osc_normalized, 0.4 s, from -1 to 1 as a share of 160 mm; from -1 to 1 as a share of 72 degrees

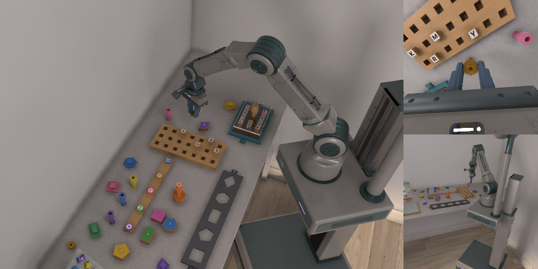R 447 -365 134, 0 0 -100, 47 -88 0, 25. Base. Camera 771 822 1413, -19 -63 -75, -97 24 5

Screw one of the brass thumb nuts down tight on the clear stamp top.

[-0.596, -0.124, 0.000, 0.004, 0.002, 0.049, 0.72, 0.000, 0.000, 0.000]
